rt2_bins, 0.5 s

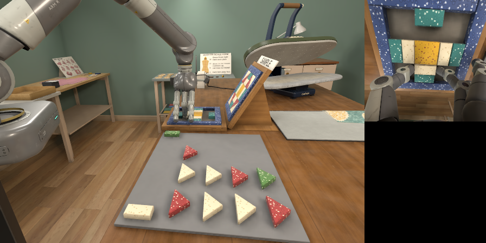R 640 247 41, 1 0 -100, -42 -91 0, 52, tips 0 -39 176, 30 114 165, 0 37 178, -30 114 165. Base. Camera 365 -609 340, 26 89 -36, 95 -30 -4

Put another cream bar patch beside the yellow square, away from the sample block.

0 128 128 125 128 128 128 174 128 127 129 128 130 126 128 129 128 128 129 127 128 128 128
